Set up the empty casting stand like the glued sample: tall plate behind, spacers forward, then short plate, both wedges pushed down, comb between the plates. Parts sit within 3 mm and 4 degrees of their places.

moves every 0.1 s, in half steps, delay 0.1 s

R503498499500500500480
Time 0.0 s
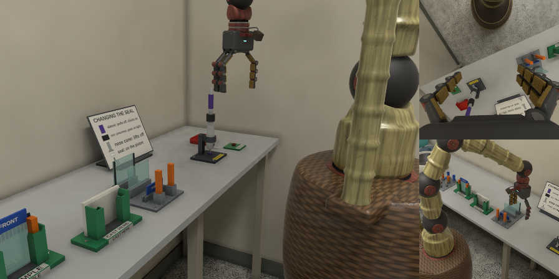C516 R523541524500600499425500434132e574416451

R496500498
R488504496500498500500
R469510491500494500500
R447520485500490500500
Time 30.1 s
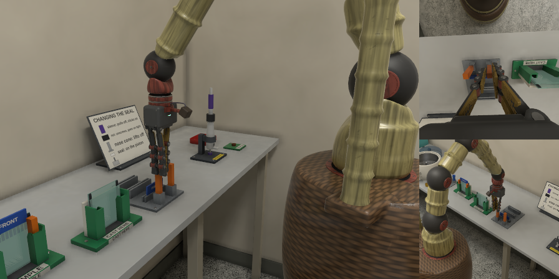C516 R470589480501600500455500411013e531438454

hold
hold
hold
hold
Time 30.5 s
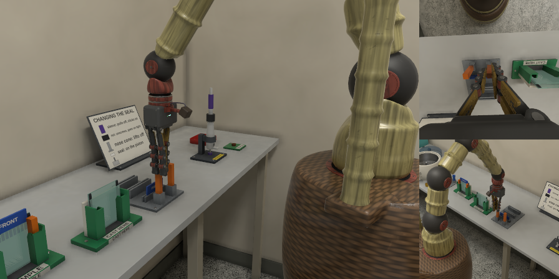C516 R470589480501600500455500411013e531438454

hold
R503488499
R503474499
R503452499
R501432498
R496414489
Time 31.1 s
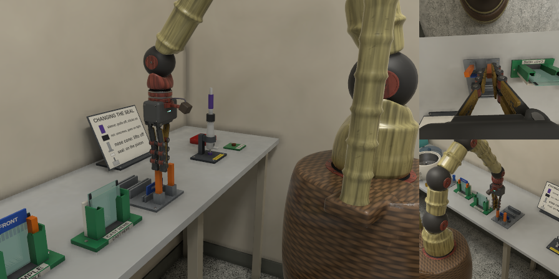C516 R469584480500600500455500411013e534436453

R489406477
R476412459
R464428442
R454450426
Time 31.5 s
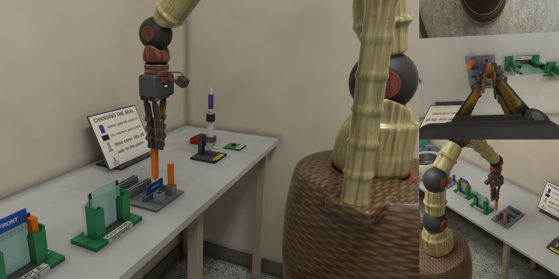C516 R466565474500600500455500411013e541428446

R449468414
R445482408
R445492408
R443494407
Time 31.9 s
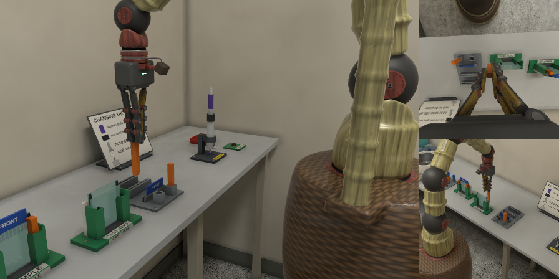C516 R456560459501600500455501411013e539428440

R444496410
R452498418
R462502432
R474506454
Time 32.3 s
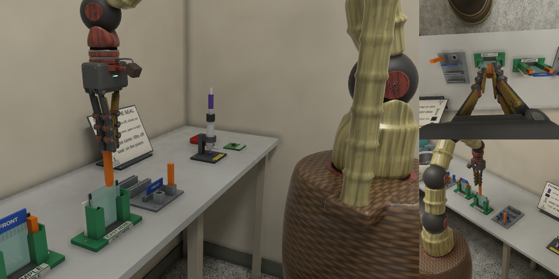C516 R443560439501600500455501411013e530432432

R483510471
R494510486
R499506493
hold
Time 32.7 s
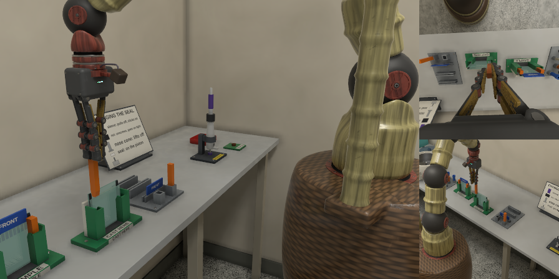C516 R440562433501600500455500411013e527434431

R503498499
hold
hold
hold
R503506499
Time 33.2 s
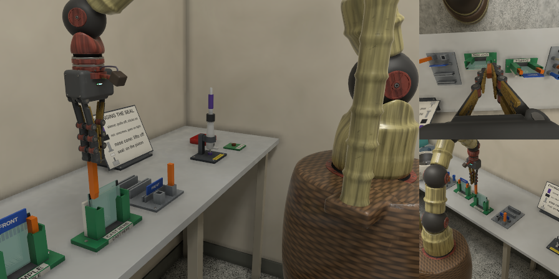C516 R439563433501600500455500411013e527434431

R502518501
R504532502
R503538504500498500500
R504542502
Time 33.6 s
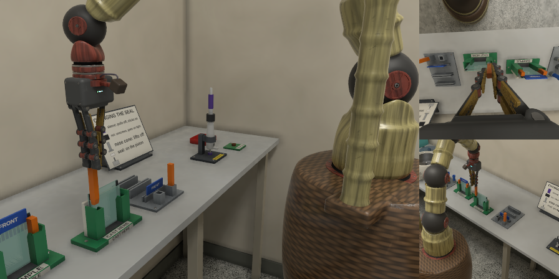C516 R439568433501600500455500411013e525436431

R502542501
R502546501
R504552500
R504550500
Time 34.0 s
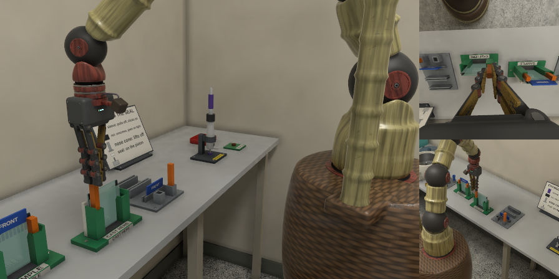C516 R439578433501600500455500410013e521440431

R504542500
R504528500
R504518500
R503508499
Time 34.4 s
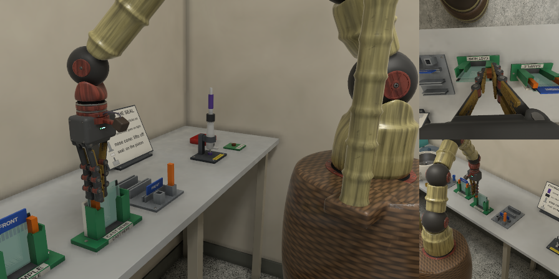C516 R439586433501600500455500410013e517444431

hold
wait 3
R504498500500500500510
hold
hold
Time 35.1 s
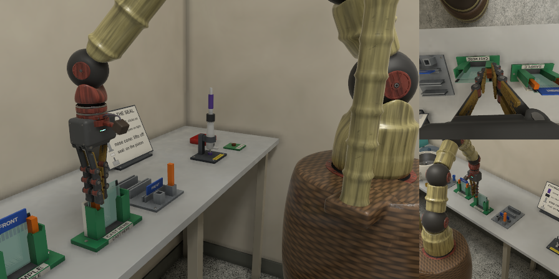C516 R439587433501600500455500410013e516445431

hold
hold
hold
hold
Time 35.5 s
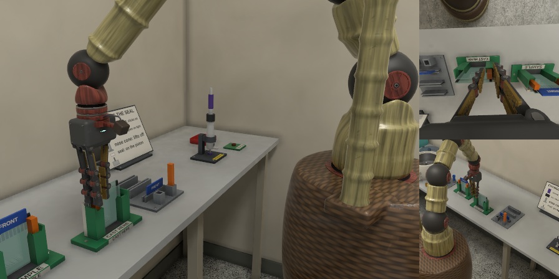C516 R440588433501600500455500410023e516445431

hold
R503486499500500500504
R503478499
R504466504
R512460513
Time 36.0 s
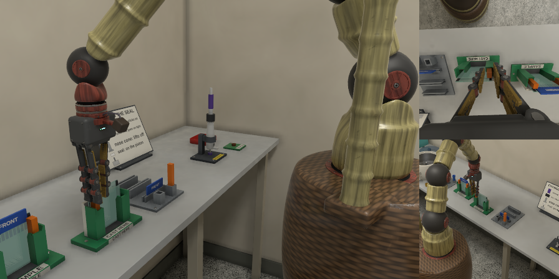C516 R439586433501600500455500410023e517444431

R521462530
R532472547
R543484566
R550492579
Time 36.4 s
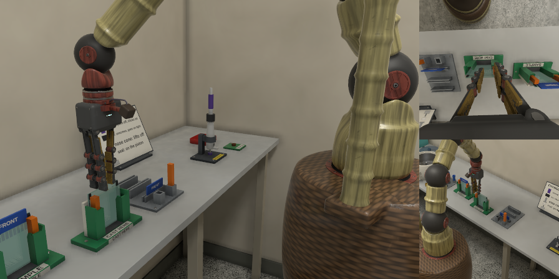C516 R443579439501600500455500410027e522440434

R556496586
R556496588
R556494590
R557496591
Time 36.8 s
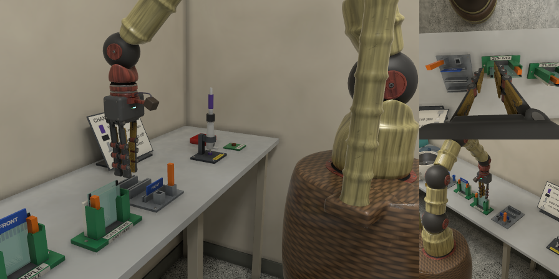C516 R453579456501600499455500411027e528436442

R557496591
R560498590
R558496589
R556498586
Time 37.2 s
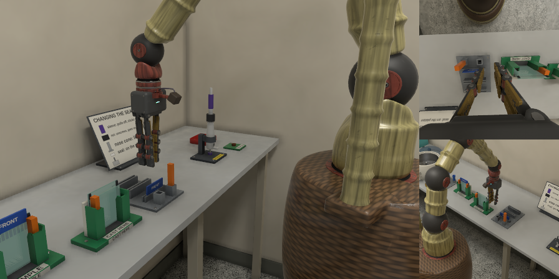C516 R465579475500600499455499411027e534434450

R549498576
R540502563
R528508543
R516512526
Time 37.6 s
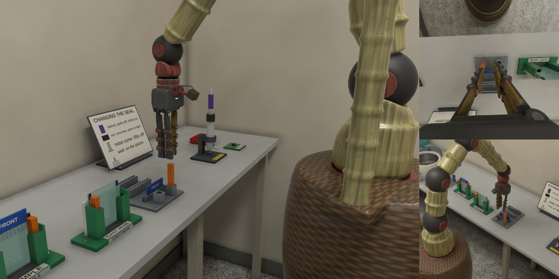C516 R475579490501600499455499410027e538434457

R510510512
R506506505
hold
hold
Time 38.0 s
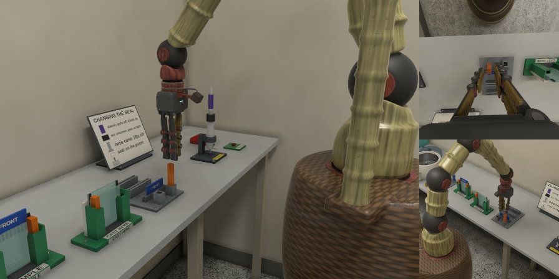C516 R477582494501600499455500410027e538435459

hold
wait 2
R503504499
R503512499
R503522499499502502500
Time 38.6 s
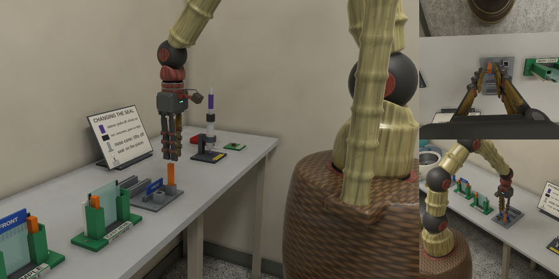C516 R477582494501600500455500410027e538435459

R502526501
R503524499
R503514499
R503504499
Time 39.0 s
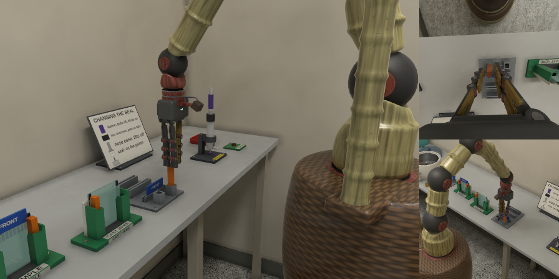C516 R477588494501600499455499411027e535438461

hold
R503496499500500500481
hold
hold
hold
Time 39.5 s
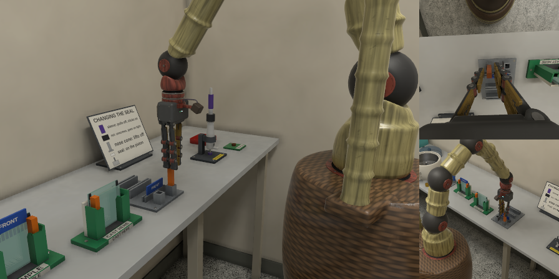C516 R477589494500600499455500411027e535438461

hold
hold
hold
hold
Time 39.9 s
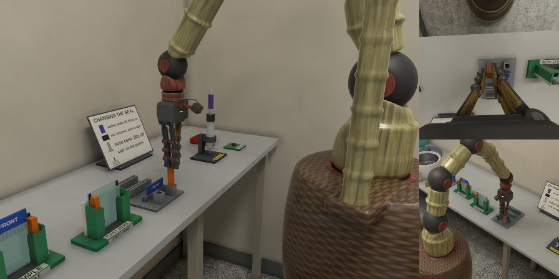C516 R477589494501600499455500411013e535438461

hold
hold
hold
hold
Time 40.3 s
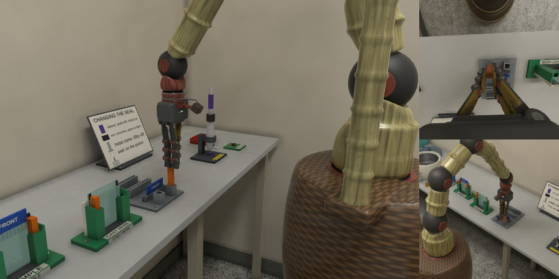C516 R477589494501600499455500411012e535438461

R504486500
R504474500
R503448499
R500426496
R494406486
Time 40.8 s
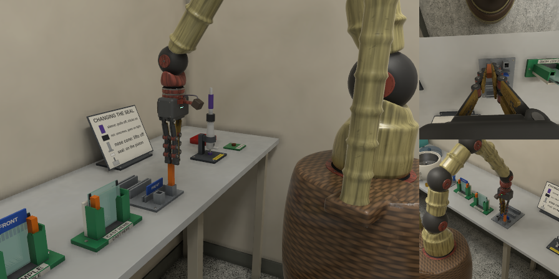C516 R477584494500600499455500411012e537436459

R487404473
R470414452
R458434432
R445456417
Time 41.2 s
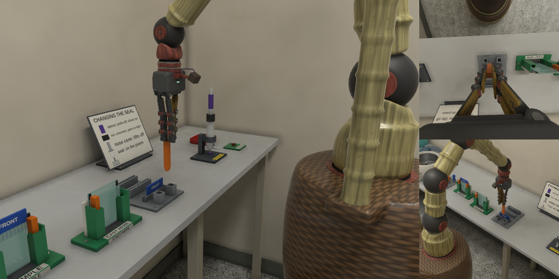C516 R472564487500600500455500411012e545427450

R441474408
R438486404
R440492405
R447496413
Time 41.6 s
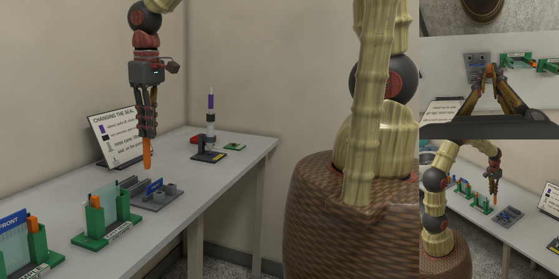C516 R459560468501600500455501411012e539428443

R457500425
R468506448
R480512468
R490510484
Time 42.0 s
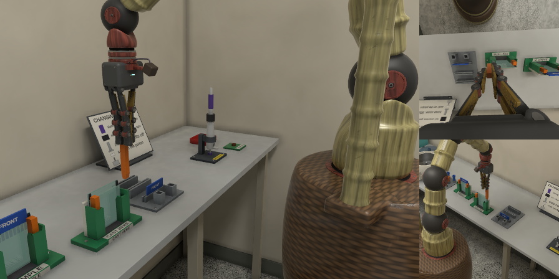C516 R451561455501600500455501411012e535430439

R497506492
hold
hold
hold
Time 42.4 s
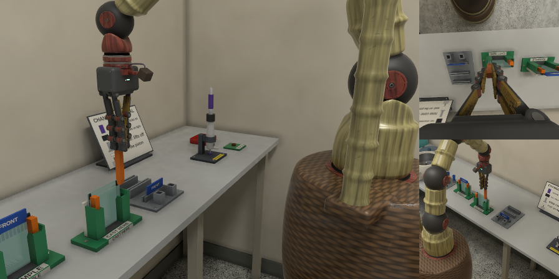C516 R449563453501600499455500411012e533431439

R503498499
hold
hold
hold
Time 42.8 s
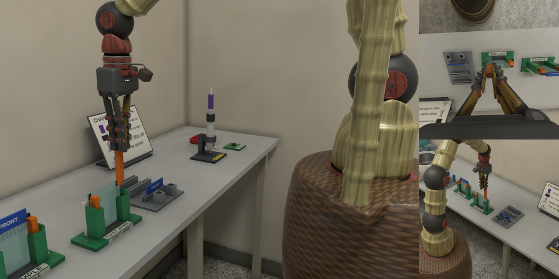C516 R449563453501600499455500411012e533431439

R504506500
R504518500
R504532500
R502538501
R502542501
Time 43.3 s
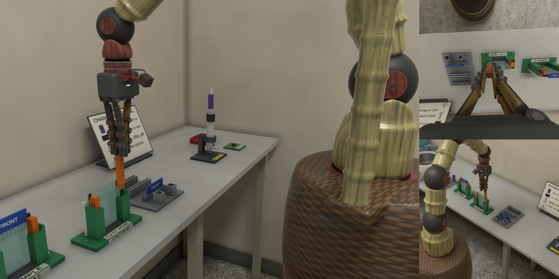C516 R449568453501600499455500411012e530434439

R501544498
R503548499
R503550499
R503548499
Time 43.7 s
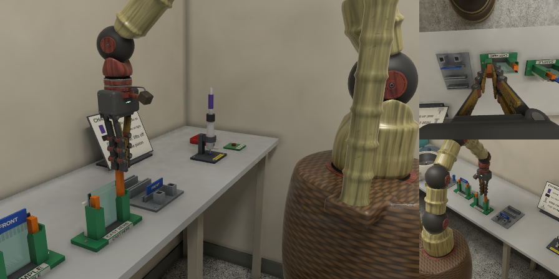C516 R449578453501600499455500411012e525438440

R503540499
R503530499
R504520500
hold
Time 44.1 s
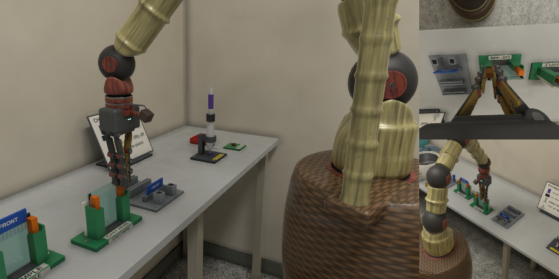C516 R449586453501600500455500411012e522441441

hold
R503498499500500500510
hold
hold
hold
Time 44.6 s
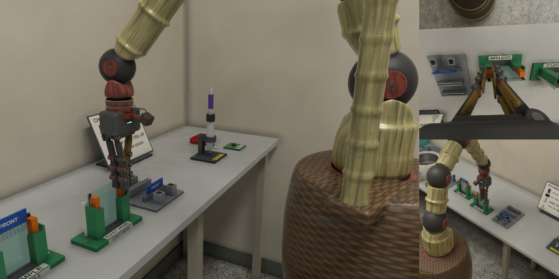C516 R449587453500600500455500411012e521442441

hold
hold
hold
hold
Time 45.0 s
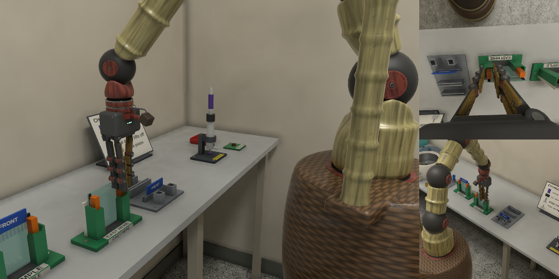C516 R449588453500600500455500411022e521442441

hold
hold
R503488499500500500540
R504480502500500500540
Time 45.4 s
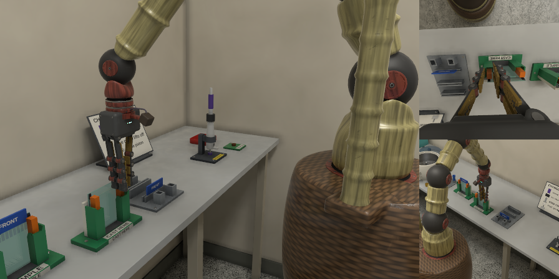C516 R449587453501600500455500411023e521442441

R506468505499498502540
R509462513499498502540
R515466532500498500540
R523478552502496501540
